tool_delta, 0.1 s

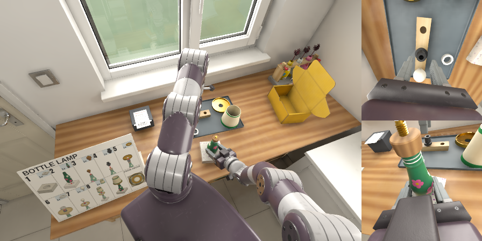R 164 826 384, -45 47 76, 86 0 51, 55. L 79 795 622, 0 100 0, 14 0 -99, 45. Base. Head 50 56. Camera 897, 0 83 56, 100 0 0

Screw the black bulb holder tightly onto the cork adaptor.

R500500500500500500488 L502498522 B500500500
